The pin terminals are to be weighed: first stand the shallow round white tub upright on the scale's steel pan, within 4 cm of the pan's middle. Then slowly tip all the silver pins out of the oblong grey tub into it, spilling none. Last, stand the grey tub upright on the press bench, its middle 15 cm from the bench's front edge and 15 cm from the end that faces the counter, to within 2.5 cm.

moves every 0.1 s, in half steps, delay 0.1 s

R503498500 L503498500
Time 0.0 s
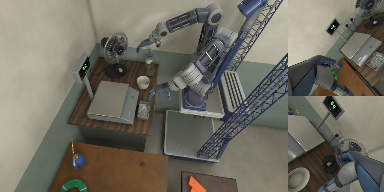C552 R512677493500600500401500513081t513490603i518589604m503590605r489590602e616606500 L531658376500600500599500487081t513510603i518411604m503411605r489410602e610606430

Lt500501500i500498500
Lt500507497i500492496m500495498r500498499
Lt500514493i500486492m500490494r500492496
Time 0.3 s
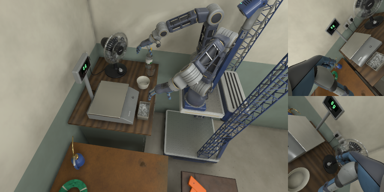C552 R512677493500600500401500513081t513490603i518589604m503590605r489590602e616606500 L531658376500600500599500487081t513512603i518410604m503410605r489410602e610606430

Lt499517489i500481487m500482488r500488493
Lt500515488i500485489m500486490r500482487
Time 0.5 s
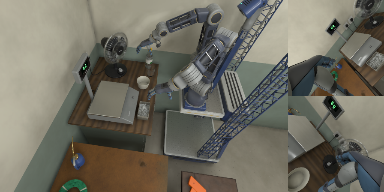C552 R512677493500600500401500513081t513490603i518589604m503590605r489590602e616606500 L531658376500600500599500487081t513522598i518400599m503401600r489403599e610606430

Lt499509491i500490491m500491493r500487490
Lt501504495m500494495
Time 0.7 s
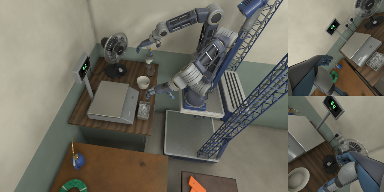C552 R512677493500600500401500513081t513490603i518589604m503590605r489590602e616606500 L531658376500600500599500487081t512529592i518393593m503394595r489395593e610606430

Lr500496497
Rt500501500i500499500m500499500r500499500 Li500501501m500499500r500501500
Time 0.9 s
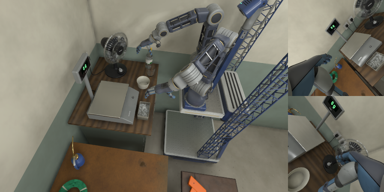C552 R512677493500600500401500513081t513490603i518589604m503590605r489590602e616606500 L531658376500600500599500487081t513531589i518390590m503391592r489391589e610606430

R501508502497502500500t500512501i500488501m500488500r500488500 L501508504503500500500t500496505i500507505m500505504r500505504
R498524504494504499500t500511501i500486501 L498524511504500499500m500505504
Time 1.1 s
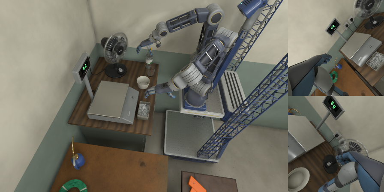C552 R512678493500600499401500513081t513492604i518586605m503587605r489587602e615606500 L531659377500600501599500487081t513530590i518392592m503391593r489392590e610606430

R493550507489510495500t500514501i500487501m500488500r500489500 L492546520509500499500t500496504i500507505m500506504r500504504
R488572511485514493500t500512500i500489500m500488500r500489500 L488566531514500499500t500497502i500504503m500505504r500505504
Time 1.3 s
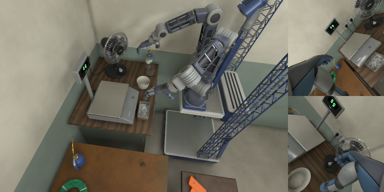C552 R511683493502600496401503516063t513501605i518576606m503578605r489578602e612606500 L530663379501600504599500487081t513527594i518397595m503395595r489395593e609606430

R483590515481516494500t500512500i500489500m500488500r500488500 L484582536519500499500i500503502m500504503
R482600516478520494500t500511500i500490500m500488500r500489500 L482592540519500499500t500499500i500501500m500501500
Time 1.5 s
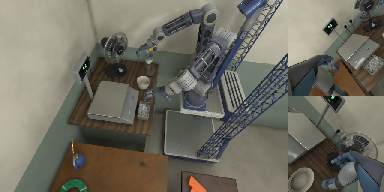C552 R509693495504599488403507522049t513508605i518569606m503571605r490571602e605607501 L528672383501599511599500487081t513526594i518399597m503398598r489398595e607606428

R482604516479520491500t500506500i500498500m500499500 L482596543520500498500t500494503i500506503m500503501
R482606516477520489500t501519497i500491499m500495499r500495500 L483596545520500498500t500499501i500500501m500501500
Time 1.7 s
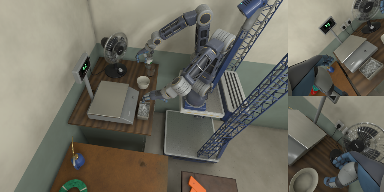C552 R507705496506598480405512529039t513514605i518565606m503566605r490566602e596609502 L526683388502598518599500487081t513525595i518400597m503398597r489399596e603607425

R482606516477520492500t500501500i500498500m500499500 L483596542520500498500t500494503i500503501m500502501
R483606515477520492500t501514497i500488498m500492499 L483596542520500498500t500481508i500510504m500507503
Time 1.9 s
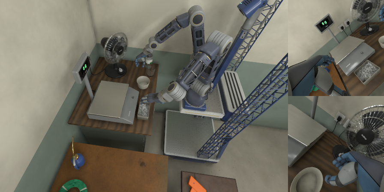C552 R505717497508595471408518535028t513522604i518561605m503565605r490564602e586613506 L524694393503597526599500487081t513522597i518401598m503400598r489399596e598608422

R485600513480518492500t500494501i500502500m500498500 L482596543520500498500t500498501i500501500m500500501
R485590513481516494500 L482596543519500499500t500504498i500496498m500498500
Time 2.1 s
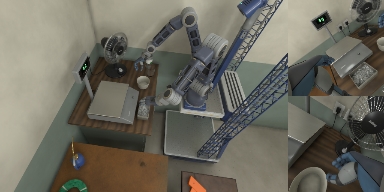C552 R503728499509592463411524539022t513524603i518557605m503561605r490563602e577618511 L521705398504594533599500487081t513512601i518407601m503403600r489399596e592610417

R488570511484514495500 L482598543519500499500
R491548509489510495500 L482596543520500498500
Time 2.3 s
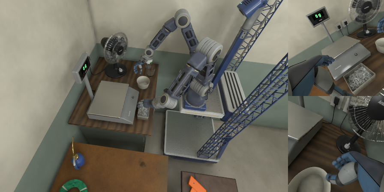C552 R501736500509589456414529542032t513518604i518562605m503562605r490563602e570623516 L519716403505591540599500487081t513520598i518401598m503400599r489399596e584613412

R496528505494506499500 L484592539519500499500
L485584538516500498500i500499500
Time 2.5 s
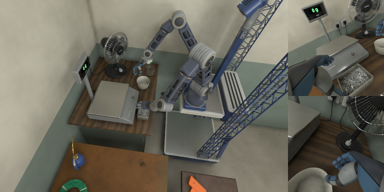C552 R501740500509588454415531544033t513517605i518562605m503562605r490563602e568625518 L517723406506589545599500487081t513521597i518400597m503399599r489399596e580616408

L488566531513500498500
L492546520510500500500
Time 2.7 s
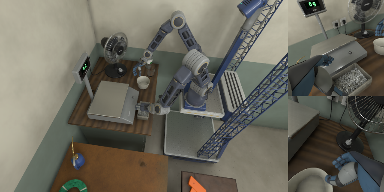C552 R500740500508588454416531544033t513517605i518562605m503562605r490563602e567626519 L515734411507585551599500487081t513522597i518400597m503399599r489399596e570624401

L497524512506500501500
L501508504
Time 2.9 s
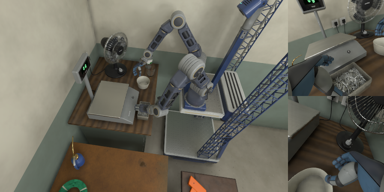C552 R500740500508588454415530544033t513517605i518562605m503562605r490563602e567626519 L515737413507584554599500487081t513522597i518399597m503399599r489399596e567626399

hold
hold
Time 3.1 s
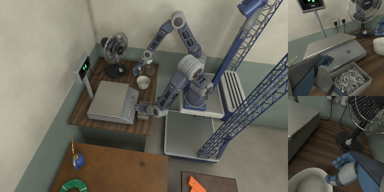C552 R500740500508588454415530544033t513517605i518562605m503562605r490563602e567626519 L515737413507584554599500487081t513522597i518399597m503399599r489399596e567626399

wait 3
R504496499 L503496500
hold
hold
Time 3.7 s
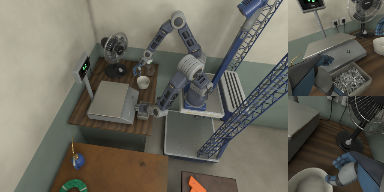C552 R501740500508588454415530544033t513517605i518562605m503562605r490563602e568625519 L515737413507584554599500487081t513522597i518399597m503399599r489399596e567626399

R503500500t500502500i500499500m500499500r500498500 L503500500t500500501i500502501m500501501r500502501
R502508496t500505500i500490500m500490500r500495500 L504510502t500496502i500501500m500501500r500504502
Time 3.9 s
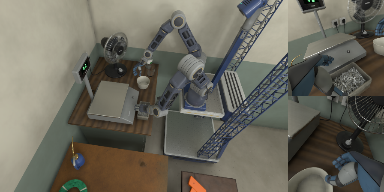C552 R501740500508588454415530544033t513517605i518562605m503562605r490563602e568626519 L515737413507584554599500487081t513522597i518400597m503399599r489399596e567626399

R505518489t500505500r500495500 L504524502502498499500t500491504i500506503m500504501
R507528485t500505500i500495500m500495500r500495500 L504534505t500499501i500503502m500503502
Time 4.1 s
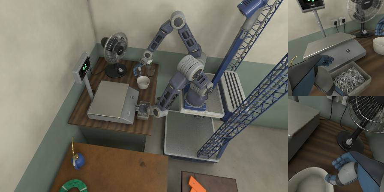C552 R501742499508588454416531544023t513520605i518556605m503555605r490559602e566627518 L515740413507584554599500488081t513519598i518402598m503401599r489402597e566628398

R505532484t500504500i500497500m500497500r500494500 L504538505t500495503i500502501m500502501e481528474
R504532482499500498500t500504500 L505540506t500482505i500509503m500506502
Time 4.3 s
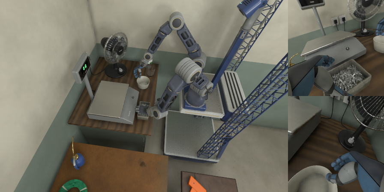C552 R501746497508588454415531544019t513523605i518554605m503554605r490556602e564629518 L515744414507584554599500488081t513517600i518404600m503402600r489403597e564631395

R504530482t500504499i500496499 L504540505t500499500i500499500m500501500
R504526485t501516495i500490497m500495498 L505534506t500490502i500506502m500504501
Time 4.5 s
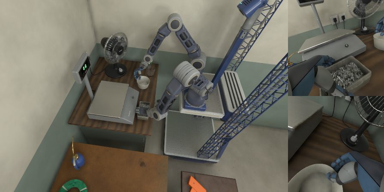C552 R502749495509588453416532544015t513525604i518553605m503553605r490554602e561631517 L516749414507584554599500488081t513507603i517408601m503406601r489403598e561634393

R505520489t500506498i500497499m500498499 L505526504t500511496i500495499m500497500
R504510495t501511497i500494499m500497499 L504514502i500497499m500498500
